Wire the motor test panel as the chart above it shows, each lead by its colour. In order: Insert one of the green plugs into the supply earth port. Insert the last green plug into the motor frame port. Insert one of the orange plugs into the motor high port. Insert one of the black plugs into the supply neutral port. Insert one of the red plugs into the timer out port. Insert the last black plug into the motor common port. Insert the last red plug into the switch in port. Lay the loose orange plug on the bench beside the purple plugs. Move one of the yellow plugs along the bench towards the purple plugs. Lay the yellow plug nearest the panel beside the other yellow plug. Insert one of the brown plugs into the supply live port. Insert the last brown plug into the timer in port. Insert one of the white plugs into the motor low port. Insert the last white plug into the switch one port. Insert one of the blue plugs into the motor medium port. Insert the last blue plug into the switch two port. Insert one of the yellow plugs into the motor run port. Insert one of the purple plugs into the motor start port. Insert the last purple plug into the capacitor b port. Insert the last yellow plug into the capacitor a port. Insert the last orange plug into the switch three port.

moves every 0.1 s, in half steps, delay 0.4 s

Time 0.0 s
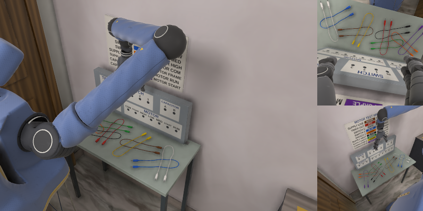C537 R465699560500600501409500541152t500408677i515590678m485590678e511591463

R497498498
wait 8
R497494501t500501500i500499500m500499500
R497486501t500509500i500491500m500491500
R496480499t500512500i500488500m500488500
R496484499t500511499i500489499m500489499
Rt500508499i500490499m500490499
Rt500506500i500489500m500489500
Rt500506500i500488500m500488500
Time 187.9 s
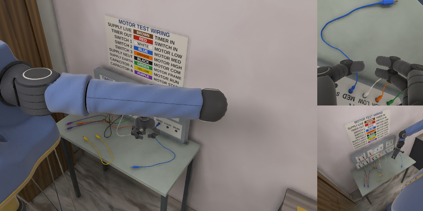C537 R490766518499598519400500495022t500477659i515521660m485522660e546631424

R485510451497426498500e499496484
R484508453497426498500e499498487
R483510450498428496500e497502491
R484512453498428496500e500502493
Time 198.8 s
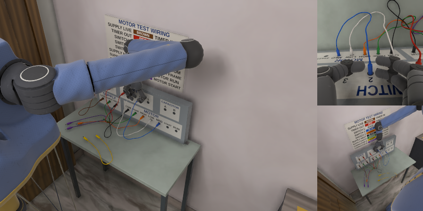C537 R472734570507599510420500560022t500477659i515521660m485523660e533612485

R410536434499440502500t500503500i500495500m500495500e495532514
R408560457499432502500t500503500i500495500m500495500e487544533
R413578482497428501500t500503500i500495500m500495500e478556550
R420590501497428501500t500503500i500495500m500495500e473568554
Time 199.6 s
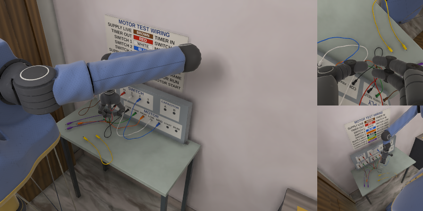C537 R437748543499599511402501482006t500485659i515512660m485513660e528624495

R458584505502462501500t500504497i500496498m500496498e474564521
R476578503502478501500t500511493i500491495m500491495e483556508
R489564502t500516488i500486491m500486491e492544497
R497544501t500515489i500487492m500487492
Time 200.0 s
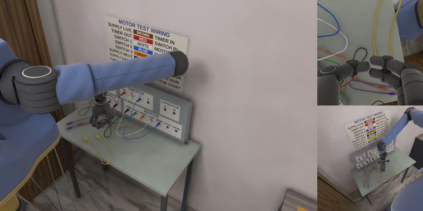C537 R422769544494600507423500437000t500489659i515507660m485507660e518639508

R499520497t500507494i500495496m500495496
R498504499500500500500t500492501i500509501m500509501
Rt500483503i500516502m500516502
Rt500483504i500517503m500517503
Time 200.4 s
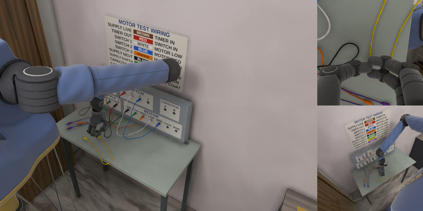C537 R417785545493600506433500426000t500494655i515503657m485503657e514649510

Ri500512502m500512502
Rm500506501
hold
Rt500501500
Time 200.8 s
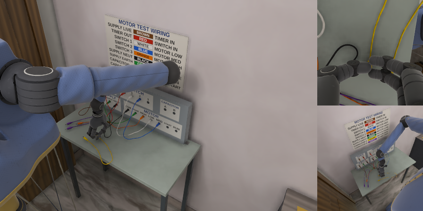C537 R417787545493600506433500426008t500484657i515513659m485513658e514650510

Rt500501500
hold
hold
R498512499
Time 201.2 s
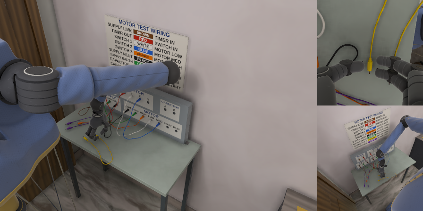C537 R417787545493600506433500426022t500477659i515522660m485522660e514650510

R497524501500498500500
R496526499
R498522499
R498512499
hold
Rt500504500i500497501m500496500
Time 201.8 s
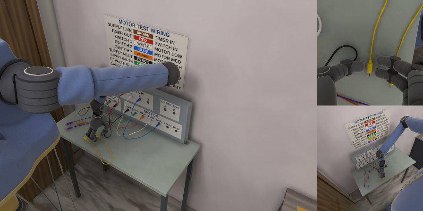C537 R417791545493600506433500425023t500477659i515522660m485522660e513653510

Rt500505500i500496501m500495500
Ri500496501m500495500
Rt500503500i500496501m500495500
Rt500503500i500496501m500495500
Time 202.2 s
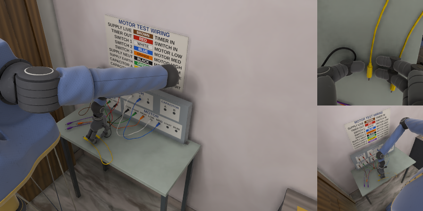C537 R417793545493600506433500425022t500477659i515522659m485522660e513654509

Rt500503500i500496501m500495500
Rt500504500i500495501m500495500
Rt500499500i500495501m500500499
Ri500495500m500501499
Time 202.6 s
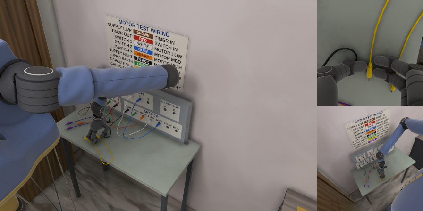C537 R417793545493600506433500425012t500482659i515517660m485516660e513654509

Ri500495500
Ri500495500
Ri500495501
Ri500495501
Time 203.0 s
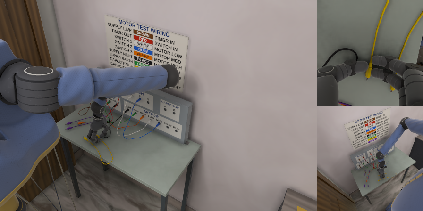C537 R417793545493600506433500425006t500484659i515511660m485513660e513654509

Rt500504498i500499499m500498499
Rt500505498i500499499
R498492499m500497499
R498480499t500504498
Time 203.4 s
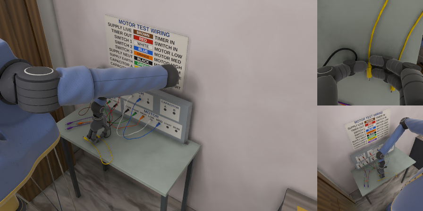C537 R417793545493600506433500425005t500482659i515506660m485514660e513654509

R497468501t500504498i500498498
R497462498t500505498i500497498m500496498
R498462499m500495498e507472500
R498468499t500505498i500496498
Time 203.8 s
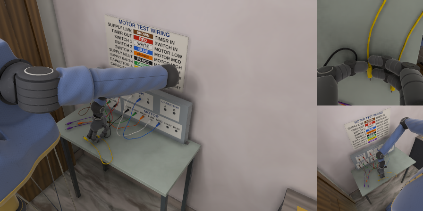C537 R417792545493600506433500425003t500485658i515506660m485514660e514653509

R497482501t500506497m500494498
R497494501i500495498m500494497
Rt500507497m500493497
Rt500508496i500494497
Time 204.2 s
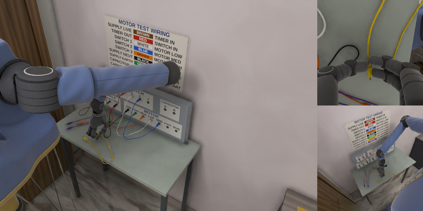C537 R417785545493600507433500425002t500485658i515506660m485514660e515648510

R499496497m500492496
R506484492500504500500t500509495i500493496m500491496
R515470486500510500500
R526450476500516500500t500510494m500490495
